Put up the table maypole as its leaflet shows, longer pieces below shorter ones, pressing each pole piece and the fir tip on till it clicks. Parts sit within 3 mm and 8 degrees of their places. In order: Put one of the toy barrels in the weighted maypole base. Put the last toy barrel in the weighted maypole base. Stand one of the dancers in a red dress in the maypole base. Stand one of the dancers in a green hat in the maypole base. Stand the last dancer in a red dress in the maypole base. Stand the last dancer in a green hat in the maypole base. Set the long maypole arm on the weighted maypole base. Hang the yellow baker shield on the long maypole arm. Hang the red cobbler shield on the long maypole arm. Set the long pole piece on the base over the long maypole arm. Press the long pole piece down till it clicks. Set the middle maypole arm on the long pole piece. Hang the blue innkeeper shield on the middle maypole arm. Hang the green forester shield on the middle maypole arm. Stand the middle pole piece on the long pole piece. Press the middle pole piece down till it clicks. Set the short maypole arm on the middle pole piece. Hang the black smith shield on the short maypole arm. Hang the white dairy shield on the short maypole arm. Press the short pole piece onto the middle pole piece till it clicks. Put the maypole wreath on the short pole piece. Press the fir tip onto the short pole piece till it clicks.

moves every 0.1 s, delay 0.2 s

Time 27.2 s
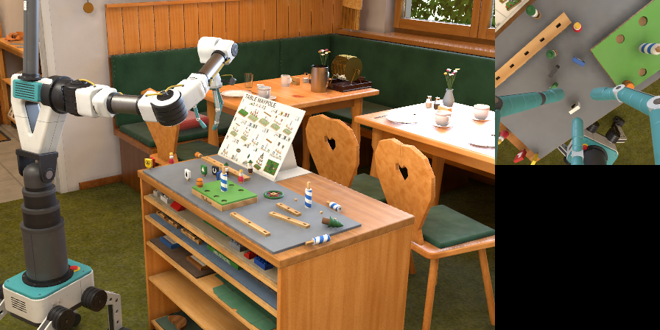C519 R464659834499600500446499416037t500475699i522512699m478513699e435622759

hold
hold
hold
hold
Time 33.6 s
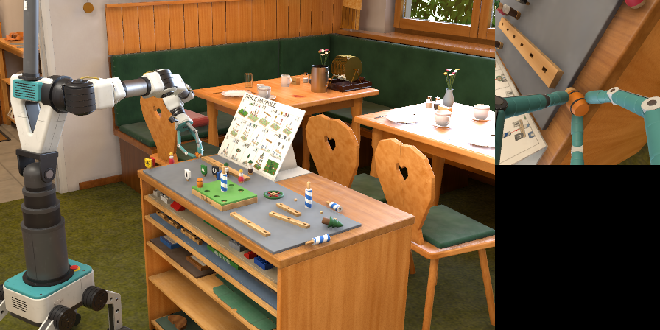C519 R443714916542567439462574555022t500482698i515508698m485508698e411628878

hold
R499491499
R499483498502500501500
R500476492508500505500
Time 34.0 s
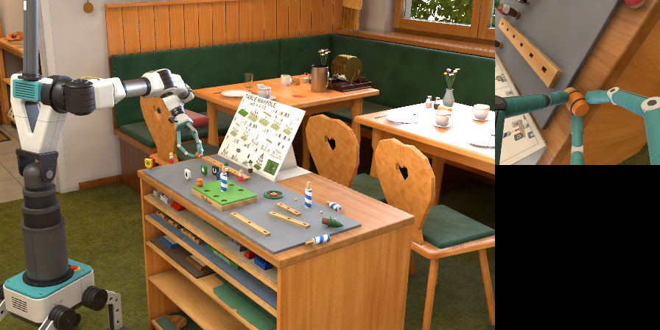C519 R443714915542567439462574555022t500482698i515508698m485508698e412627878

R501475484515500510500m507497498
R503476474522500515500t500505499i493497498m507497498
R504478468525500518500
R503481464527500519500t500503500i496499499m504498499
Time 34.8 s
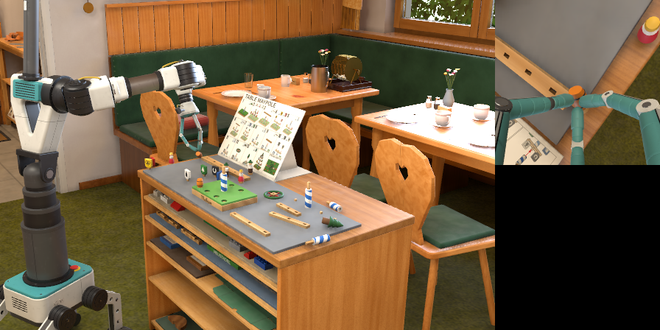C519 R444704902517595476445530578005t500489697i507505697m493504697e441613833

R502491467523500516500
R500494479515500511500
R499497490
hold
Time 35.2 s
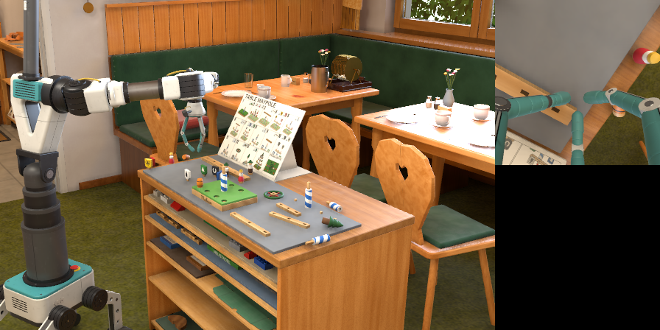C519 R444701893499600502443498582019t500484699i514508699m486508699e445616803

hold
hold
hold
hold
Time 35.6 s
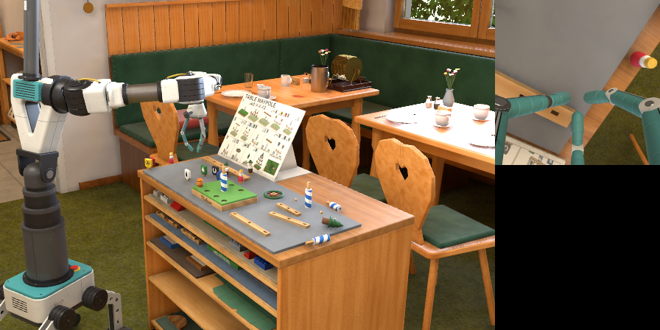C519 R444701893497600504443495582020t500484699i514508699m486508699e445617801

hold
hold
hold
hold
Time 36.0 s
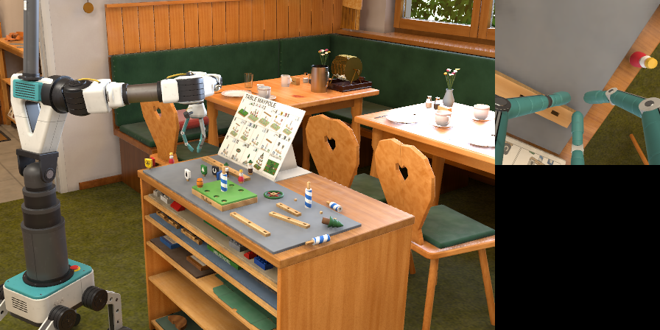C519 R444701893497600504443495582020t500484699i514508699m486508699e445617801

hold
hold
hold
hold
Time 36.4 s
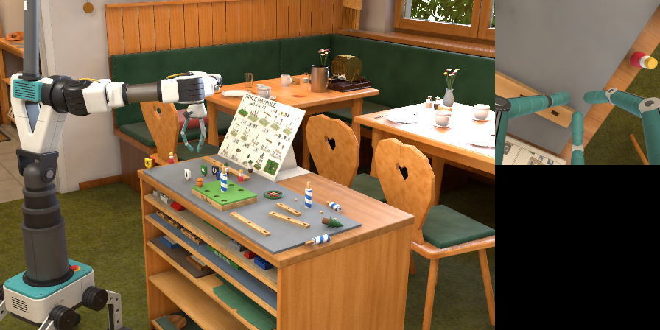C519 R444701893497600504443495582020t500484699i514508699m486508699e445617801

hold
hold
hold
hold
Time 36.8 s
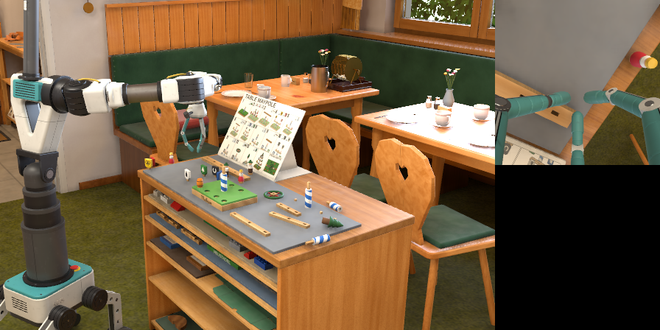C519 R444701893497600504443495582020t500484699i514508699m486508699e446617801

hold
hold
hold
hold
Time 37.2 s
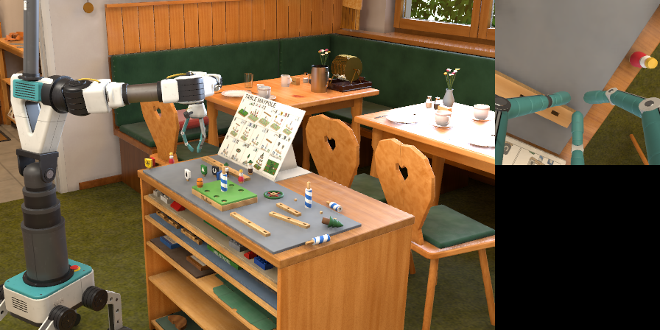C519 R444701893497600504443495582020t500484699i514508699m486508699e446617801

hold
hold
hold
hold
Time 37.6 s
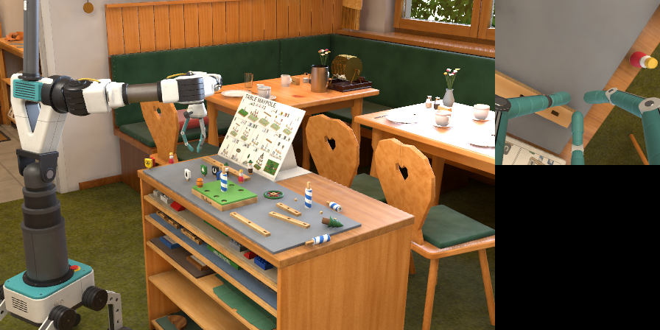C519 R444701893497600504443495582020t500484699i514508699m486508699e446617801

hold
hold
hold
hold
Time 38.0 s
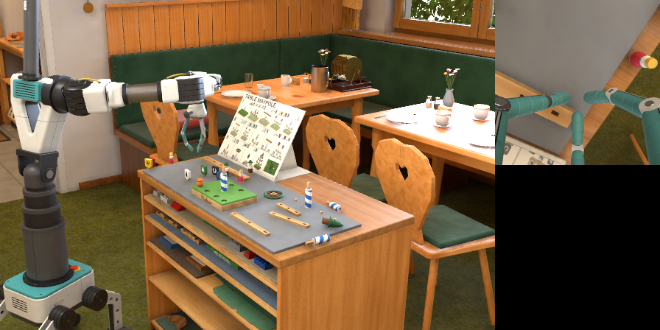C519 R444701893497600504443495582020t500484699i514508699m486508699e445617801

hold
hold
hold
hold
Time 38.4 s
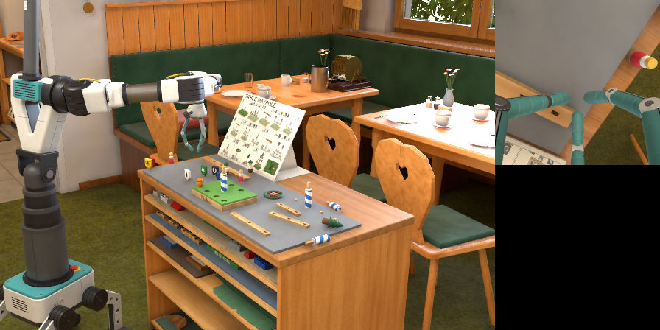C519 R444701893497600504443495582020t500484699i514508699m486508699e445617801

hold
hold
hold
hold
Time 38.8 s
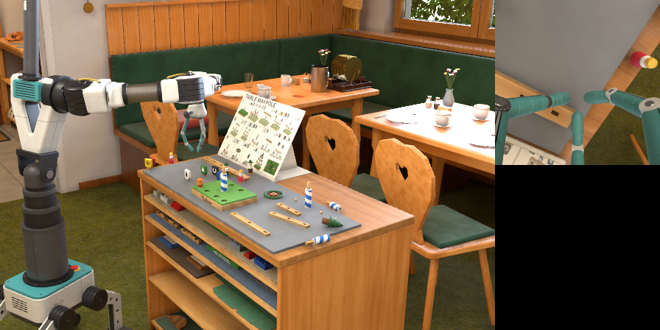C519 R444701893497600504443495582020t500484699i514508699m486508699e445617801

hold
hold
hold
hold
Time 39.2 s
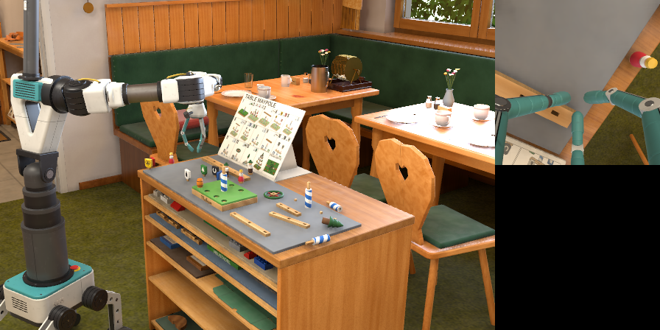C519 R444701893497600504443495582020t500484699i514508699m486508699e445617801

hold
hold
hold
hold
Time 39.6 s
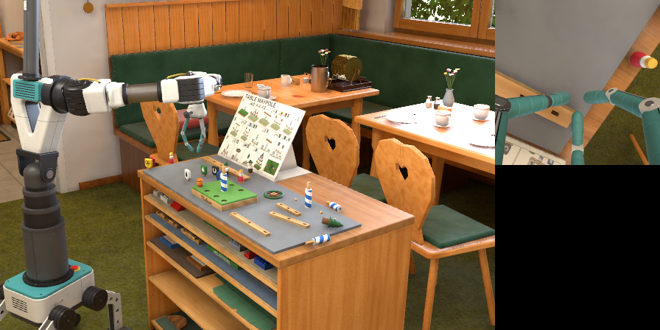C519 R444701893497600504443495582020t500484699i514508699m486508699e445617801

hold
hold
hold
hold
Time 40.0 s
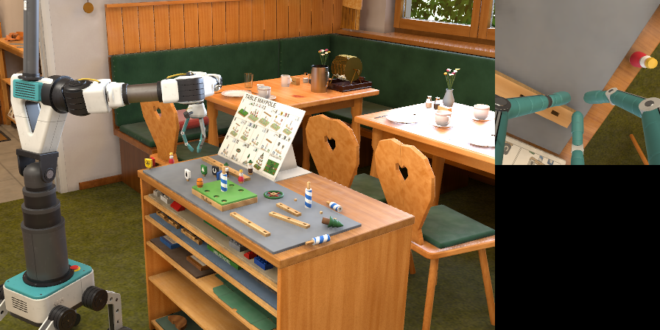C519 R444701893497600504443495582020t500484699i514508699m486508699e445617801

hold
hold
hold
hold
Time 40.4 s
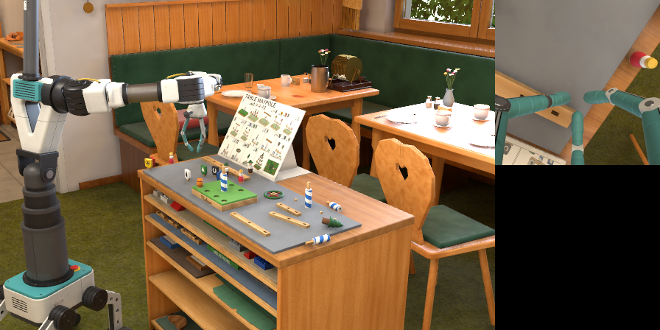C519 R444701893497600504443495582020t500484699i514508699m486508699e445617801

hold
R498488500t500498500i502501500m498501500
R498478501501500499500t500493500i507504500m494504500
R498468508508500495500t500488500i511507500m489506500
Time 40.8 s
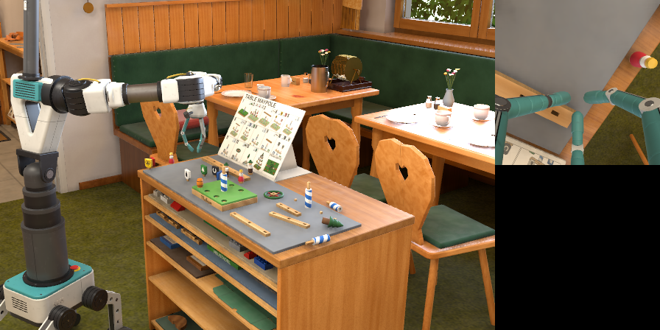C519 R444701893497600504443495582021t500483699i514508699m485508699e445617801

R498464516515500491500t500488500i511507500m489506500
R497464524520500487500
R497466528522500486500
R497471524519500488500
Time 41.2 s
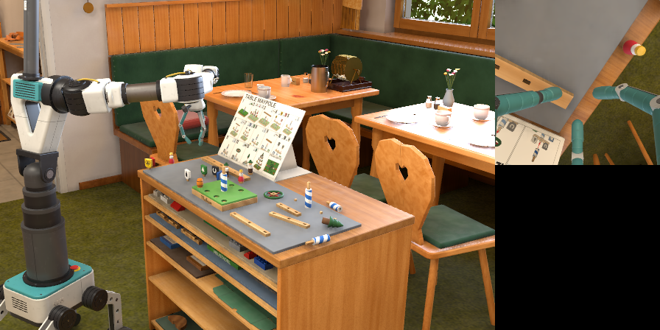C519 R444690898505598517442489581048t500469699i527515699m474515699e445615797

R498475516515500491500
R498483508509500495500
R498490503505500497500
hold
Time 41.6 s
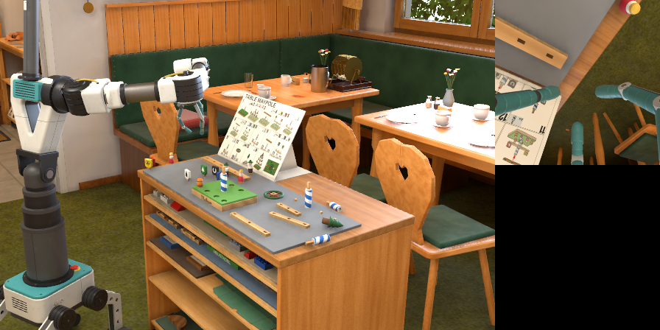C519 R444682905516593534441481578050t500469699i527516699m473516699e445614792

hold
hold
hold
hold
hold
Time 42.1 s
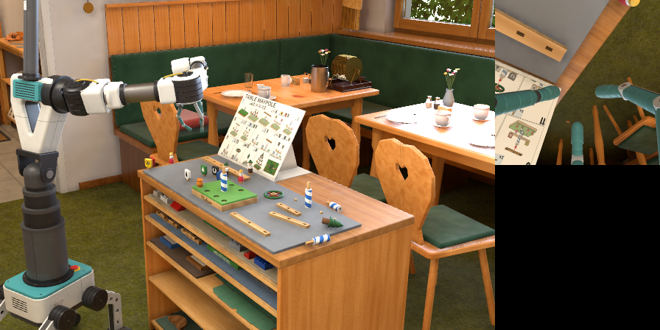C519 R444681906517592536441480578050t500469699i527516699m473516699e444614792

R498500500
hold
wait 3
B501502499
B504508495
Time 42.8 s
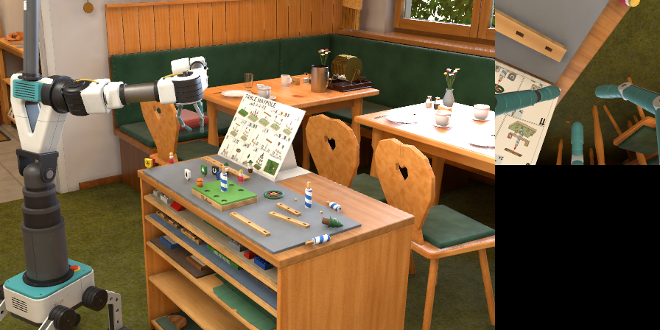C519 R444681906517592536441480578050t500469699i527516699m473516699e444614792

B509516489
B514525483
B519532477
B523539473
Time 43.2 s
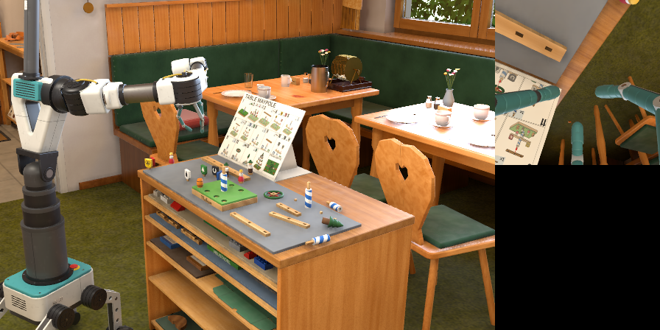C519 R444681907517592536443480580050t500469699i527516699m473516699e440614794

B527544469
B530549465
B532553462
B534556460
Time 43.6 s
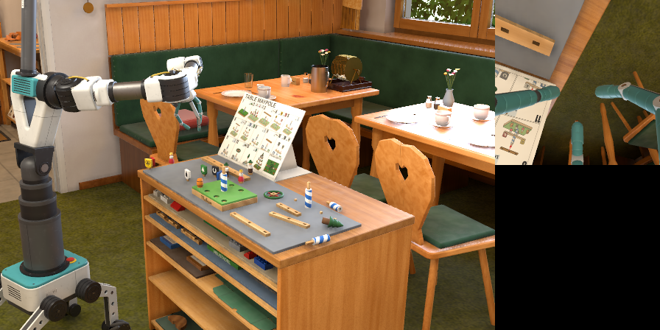C519 R441681914521592534450480585050t500469699i527516699m473516699e428614801

B536557458
B536558458
B535558459
B534556460
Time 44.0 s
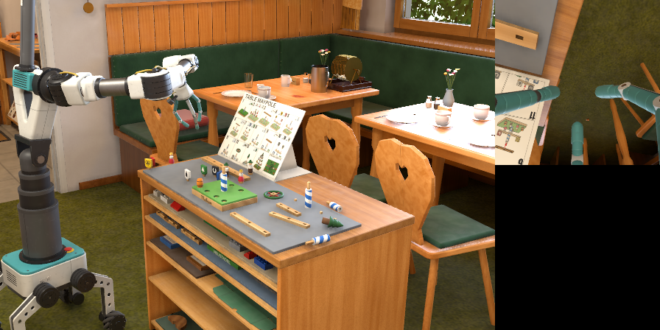C519 R440681922525592531462480590050t500469699i527516699m473516699e412614811

B533553462
B530549465
B526544469
B522537473
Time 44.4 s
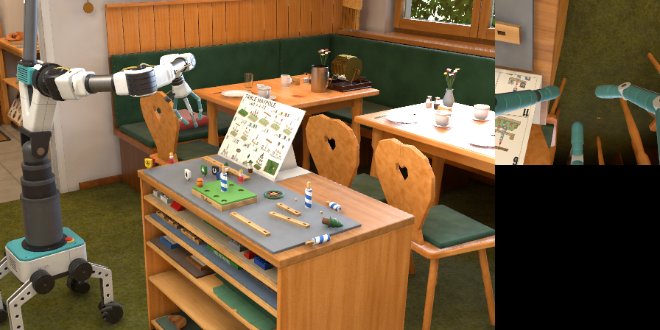C519 R439681930528592527472481594050t500469699i527516699m473516699e398614823

B519531478
B514524483
B509516489
B504507495
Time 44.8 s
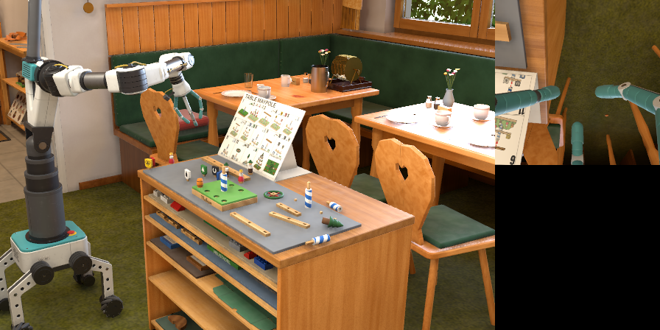C519 R439681934530592525479480596050t500469699i527516699m473516699e391614830

hold
hold
hold
hold
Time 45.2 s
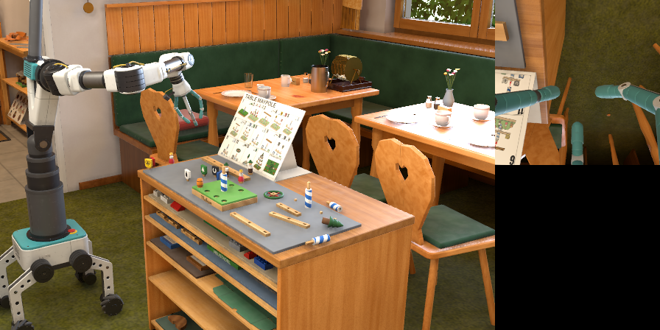C519 R439681934530592525480480596050t500469699i527516699m473516699e390614830

hold
R489496503497498501500 B500500500
R478494504495495502500
R463491507491492505500
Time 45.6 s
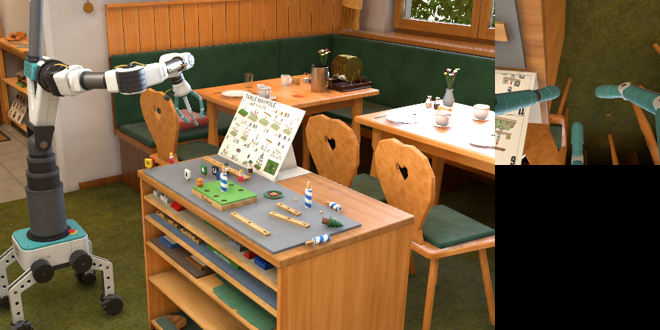C519 R439681934530592525480481596050t500469699i527516699m473516699e390614831

R450488509488489507500
R441486511486486508500
R440486511486486509500
R448488509488487508500
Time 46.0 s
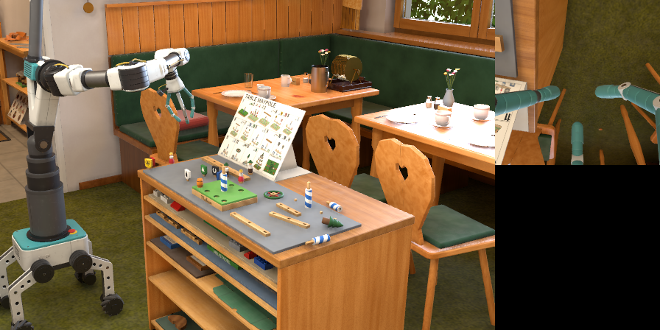C519 R424678936522596517470490595050t500469699i527516699m473516699e393611837

R460490506491490507500e507489517
R475494504
hold
hold
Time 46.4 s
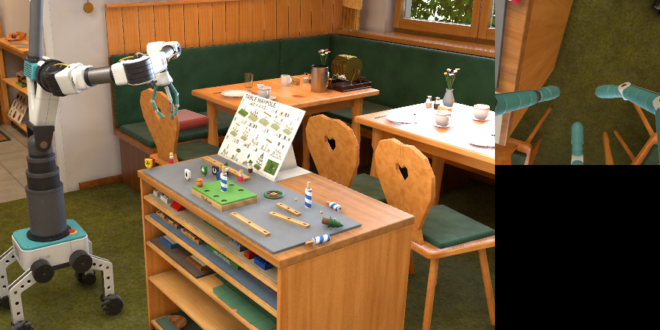C519 R410675938513599508459498591050t500469699i527516699m473516699e396607843

hold
hold
hold
B502500500
B507500501
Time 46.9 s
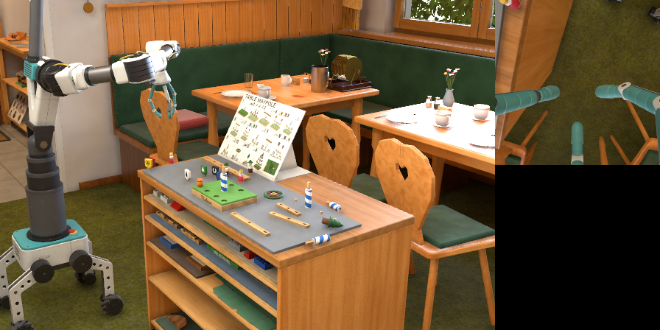C519 R409675938512599507458498591050t500469699i527516699m473516699e396606844

B512499501
B517499501
B522498502
B527498503
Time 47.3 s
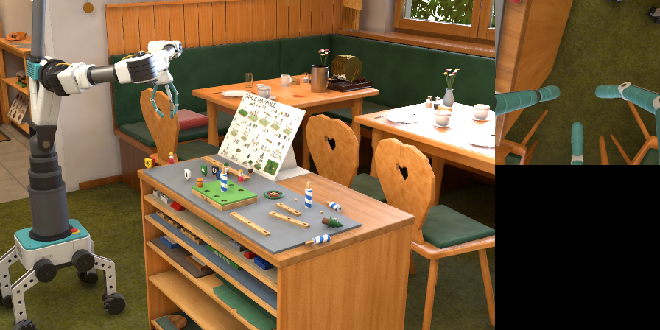C519 R413675941512599508458498591050t500469699i527516699m473516699e400606847

B531498503
B535498503
B539498503
B544497504
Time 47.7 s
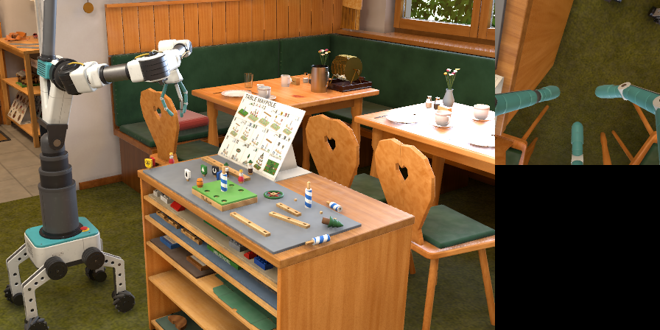C519 R424675948512599508457498590050t500469699i527516699m473516699e413606854

B548497505
B551497505
B554497505
R498498500 B558496505
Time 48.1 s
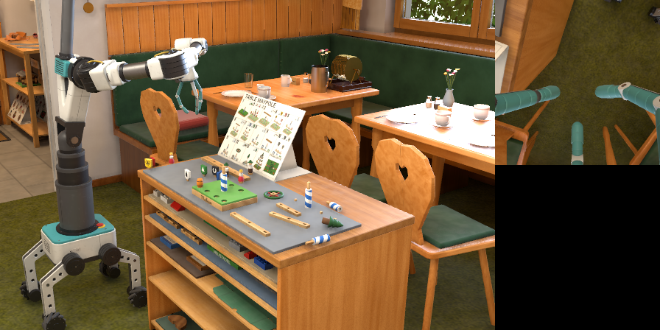C519 R442676960512599508456498590050t500469699i527516699m473516699e431606866

B561496506
B564496506
B566496506
B568496506
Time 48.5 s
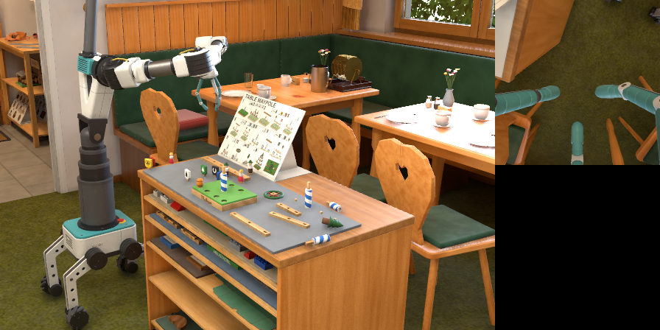C519 R464675976512599508454498589050t500469699i527516699m473516699e455606882

B570496507
B572496507
B573496507
B574495507
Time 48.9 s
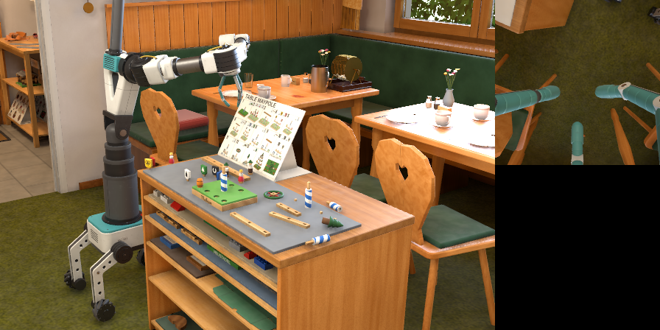C519 R489675995511599508453498588050t500469699i527516699m473516699e483606901

B574495507
B574495507
B574496507
B574496506
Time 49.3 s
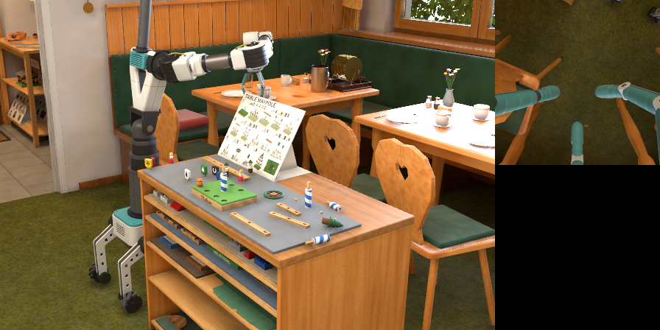C519 R516675999511599508451498587050t500469699i527516699m473516699e511606921

B573496506
B572495507
B571495507
B569496507
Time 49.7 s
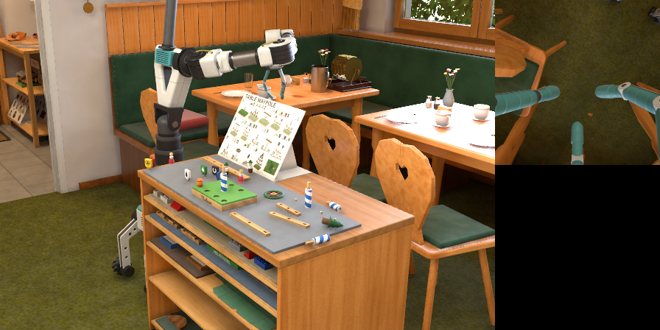C519 R542675999511599509449498586050t500469699i527516699m473516699e539606942

B567496506
B564496506
B562496506
B559497505
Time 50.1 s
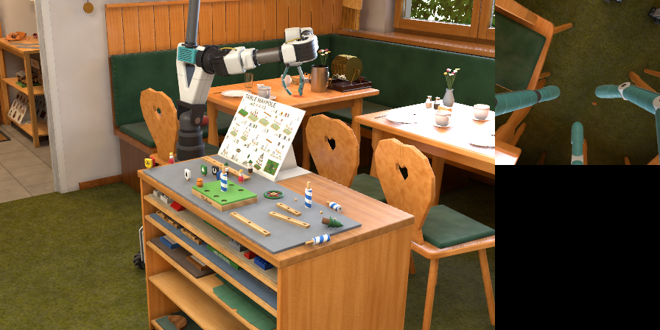C519 R565675999511599509447498585050t500469699i527516699m473516699e564606962

B556497505
B552497505
B549497505
B545497504
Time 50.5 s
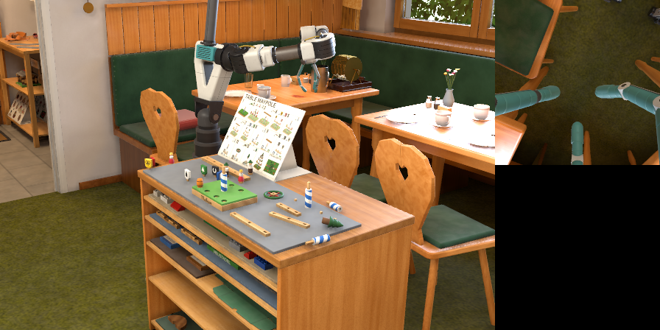C519 R585675999511599509446498584050t500469699i527516699m473516699e585606979

B541497504
B537497504
B532498503
B528499502
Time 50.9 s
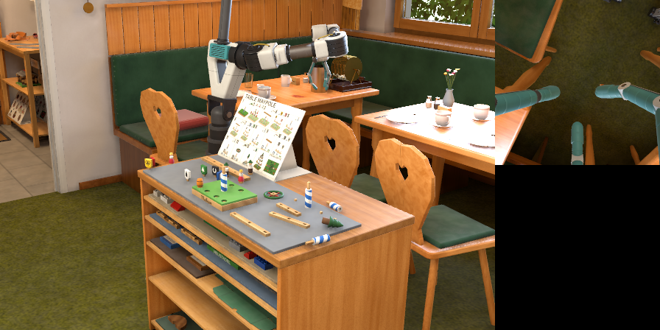C519 R599675999511599509445498583050t500469699i527516699m473516699e601606992

B523499502
B519499502
B514499501
B509499501
